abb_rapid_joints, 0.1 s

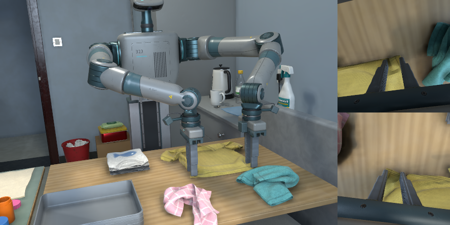R joints 84 5 -103 68 89 -75 -26, 675 35 20, 0 0 -100, -100 0 0, 32. L joints 94 34 -120 83 97 -64 -43, 675 263 20, -1 0 -100, 100 0 -1, 30. Torso joints 688. Base. Camera 1679 -246 478, -95 20 -23, 21 98 -5
T_ROB_R: MoveAbsJ [83.8,4.7,-103.0,67.5,89.2,-75.1,-26.2], vmax, fine, tool0;
T_ROB_R: g_MoveTo 32.3;
T_ROB_L: MoveAbsJ [93.7,34.3,-119.5,83.2,96.8,-63.5,-43.4], vmax, fine, tool0;
T_ROB_L: g_MoveTo 30.5;
Set_torso [687.5];
Set_base [0.0,0.0,0.0];

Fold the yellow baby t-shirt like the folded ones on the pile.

T_ROB_R: MoveAbsJ [83.6,4.6,-103.1,67.3,89.1,-75.0,-26.3], vmax, fine, tool0;
T_ROB_L: MoveAbsJ [93.3,34.2,-119.5,83.0,96.6,-63.3,-43.5], vmax, fine, tool0;
Set_base [0.0,0.2,0.0];
